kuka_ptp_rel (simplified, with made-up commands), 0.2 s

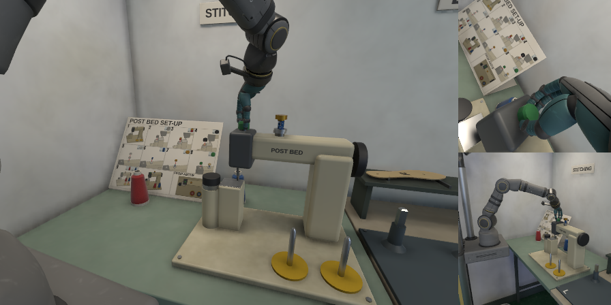R joints 30 21 14 87 28 48 -60, 555 -79 295, 0 0 -100, 89 46 0, 21, tips 13 22 104, 20 56 105, 5 55 105. Torso joints 574. Base. Camera 33 -222 367, 91 32 -27, 34 -94 2

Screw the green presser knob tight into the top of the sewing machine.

PTP_REL {A1 -2.76, A2 -2.50, A3 -2.19, A4 3.35, A5 -2.36, A6 -5.20, A7 9.08}
GRIP(6.2)
SET_thumb({thumb_x -0.9, thumb_y 1.7, thumb_z -0.4})
SET_index({index_x 0.0, index_y -1.8, index_z -0.4})
SET_middle({middle_x -0.2, middle_y -1.6, middle_z 0.5})
